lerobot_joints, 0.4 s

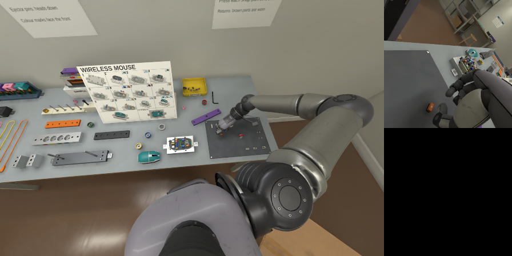R joints 105 77 33 99 -39 -52 -111, 336 -271 38, -4 6 -100, -11 99 7, 6, tips 14 26 90, 15 53 91, 5 36 62, -8 34 56. Torso joints 818. Base. Head -20 64. Camera 109 -24 685, 42 -15 -90, -34 -94 0
{"j1.pos": 105.4, "j2.pos": 76.6, "j3.pos": 33.1, "j4.pos": 98.6, "j5.pos": -39.0, "j6.pos": -52.0, "j7.pos": -110.6, "grip.pos": 8, "thumb_x.pos": 14.4, "thumb_y.pos": 25.7, "thumb_z.pos": 90.2, "index_x.pos": 14.9, "index_y.pos": 53.3, "index_z.pos": 91.4, "middle_x.pos": 5.4, "middle_y.pos": 36.3, "middle_z.pos": 62.5, "ring_x.pos": -8.3, "ring_y.pos": 33.8, "ring_z.pos": 55.8, "t1.pos": 818.4, "forward.pos": 0.0, "left.pos": 0.0, "turn_left.pos": 0.0, "pan.pos": -19.8, "tilt.pos": 63.5}

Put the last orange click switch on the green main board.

{"j1.pos": 100.7, "j2.pos": 72.2, "j3.pos": 34.2, "j4.pos": 95.7, "j5.pos": -37.3, "j6.pos": -52.0, "j7.pos": -118.6, "grip.pos": 8, "thumb_x.pos": 14.5, "thumb_y.pos": 25.8, "thumb_z.pos": 90.2, "index_x.pos": 15.0, "index_y.pos": 52.7, "index_z.pos": 91.6, "middle_x.pos": 5.4, "middle_y.pos": 36.4, "middle_z.pos": 62.0, "ring_x.pos": -8.3, "ring_y.pos": 33.8, "ring_z.pos": 56.0, "t1.pos": 818.4, "forward.pos": 0.1, "left.pos": 0.0, "turn_left.pos": 0.0, "pan.pos": -19.7, "tilt.pos": 63.5}
